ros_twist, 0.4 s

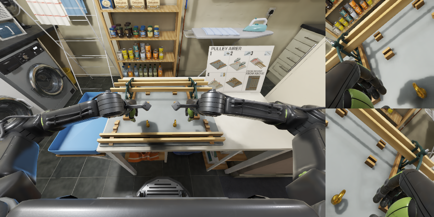R 422 -130 105, -4 0 -100, 100 1 -4, 19, tips 15 30 125, 21 64 125, 4 64 125, -13 64 122, -27 66 109. L 419 140 105, -4 0 -100, -100 -2 4, 18, tips 15 -30 124, 21 -63 125, 4 -63 125, -13 -64 122, -28 -66 110. Base. Head 0 50. Camera 109 0 545, 64 0 -77, 0 -100 0

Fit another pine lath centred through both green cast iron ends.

right_twist: {linear: {x: -0.020, y: 0.000, z: 0.009}, angular: {x: 0.00, y: -0.02, z: 0.00}}
right_gripper: {position: 0.019}
right_thumb: {thumb_x: 0.000, thumb_y: 0.000, thumb_z: 0.000}
right_index: {index_x: 0.000, index_y: 0.000, index_z: 0.000}
right_middle: {middle_x: 0.000, middle_y: 0.000, middle_z: 0.000}
right_ring: {ring_x: 0.000, ring_y: 0.000, ring_z: 0.000}
right_little: {little_x: 0.000, little_y: 0.000, little_z: 0.000}
left_twist: {linear: {x: -0.020, y: 0.000, z: 0.009}, angular: {x: 0.00, y: -0.02, z: 0.00}}
left_gripper: {position: 0.018}
left_thumb: {thumb_x: 0.000, thumb_y: 0.000, thumb_z: 0.000}
left_index: {index_x: 0.000, index_y: 0.000, index_z: 0.000}
left_middle: {middle_x: 0.000, middle_y: 0.000, middle_z: 0.000}
left_ring: {ring_x: 0.000, ring_y: 0.000, ring_z: 0.000}
left_little: {little_x: 0.000, little_y: 0.000, little_z: 0.000}
cmd_vel: {linear: {x: -0.143, y: 0.000}, angular: {z: 0.003}}
head: {pan: 0.00, tilt: 0.00}
